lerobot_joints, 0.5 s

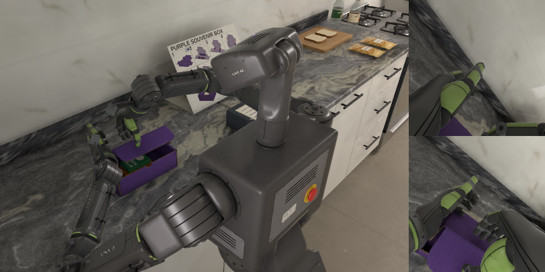R joints 92 10 -80 95 59 -98 83, 494 40 1087, -7 0 -100, 100 -5 -7, 50, tips 15 14 124, 21 79 125, 4 79 125, -13 80 122, -27 82 109. L joints 40 38 -51 108 6 -30 148, 582 46 1074, 40 -92 1, -90 -38 22, 0, tips 65 -96 80, 23 -80 105, 4 -84 111, -13 -78 106, -31 -69 91. Torso joints 463. Base. Camera -331 567 1759, 57 -59 -57, -72 -70 0
{"right_j1.pos": 91.9, "right_j2.pos": 10.0, "right_j3.pos": -79.5, "right_j4.pos": 95.0, "right_j5.pos": 59.2, "right_j6.pos": -98.3, "right_j7.pos": 82.5, "right_grip.pos": 52, "right_thumb_x.pos": 15.3, "right_thumb_y.pos": 14.2, "right_thumb_z.pos": 124.1, "right_index_x.pos": 21.1, "right_index_y.pos": 79.5, "right_index_z.pos": 124.8, "right_middle_x.pos": 4.3, "right_middle_y.pos": 79.4, "right_middle_z.pos": 125.0, "right_ring_x.pos": -12.6, "right_ring_y.pos": 80.4, "right_ring_z.pos": 121.8, "right_little_x.pos": -27.5, "right_little_y.pos": 81.8, "right_little_z.pos": 109.4, "left_j1.pos": 39.7, "left_j2.pos": 37.5, "left_j3.pos": -50.8, "left_j4.pos": 107.8, "left_j5.pos": 6.0, "left_j6.pos": -29.8, "left_j7.pos": 147.7, "left_grip.pos": 0, "left_thumb_x.pos": 64.6, "left_thumb_y.pos": -95.9, "left_thumb_z.pos": 79.7, "left_index_x.pos": 23.3, "left_index_y.pos": -80.0, "left_index_z.pos": 104.7, "left_middle_x.pos": 4.5, "left_middle_y.pos": -84.3, "left_middle_z.pos": 111.3, "left_ring_x.pos": -13.4, "left_ring_y.pos": -78.0, "left_ring_z.pos": 105.9, "left_little_x.pos": -31.3, "left_little_y.pos": -68.5, "left_little_z.pos": 90.8, "t1.pos": 463.1, "forward.pos": 0.0, "left.pos": 0.0, "turn_left.pos": 0.0}

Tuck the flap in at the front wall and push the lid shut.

{"right_j1.pos": 90.9, "right_j2.pos": 11.1, "right_j3.pos": -84.8, "right_j4.pos": 102.7, "right_j5.pos": 50.6, "right_j6.pos": -97.1, "right_j7.pos": 90.1, "right_grip.pos": 52, "right_thumb_x.pos": 15.4, "right_thumb_y.pos": 14.0, "right_thumb_z.pos": 124.1, "right_index_x.pos": 21.1, "right_index_y.pos": 79.5, "right_index_z.pos": 124.8, "right_middle_x.pos": 4.3, "right_middle_y.pos": 79.7, "right_middle_z.pos": 124.7, "right_ring_x.pos": -12.6, "right_ring_y.pos": 79.5, "right_ring_z.pos": 121.8, "right_little_x.pos": -27.5, "right_little_y.pos": 81.7, "right_little_z.pos": 109.6, "left_j1.pos": 47.3, "left_j2.pos": 43.0, "left_j3.pos": -55.9, "left_j4.pos": 108.8, "left_j5.pos": 19.7, "left_j6.pos": -32.1, "left_j7.pos": 145.4, "left_grip.pos": 0, "left_thumb_x.pos": 64.5, "left_thumb_y.pos": -95.9, "left_thumb_z.pos": 79.8, "left_index_x.pos": 23.3, "left_index_y.pos": -79.9, "left_index_z.pos": 104.7, "left_middle_x.pos": 4.4, "left_middle_y.pos": -84.8, "left_middle_z.pos": 111.8, "left_ring_x.pos": -13.4, "left_ring_y.pos": -77.9, "left_ring_z.pos": 105.8, "left_little_x.pos": -33.2, "left_little_y.pos": -68.5, "left_little_z.pos": 90.9, "t1.pos": 461.3, "forward.pos": 0.1, "left.pos": 0.0, "turn_left.pos": 0.0}
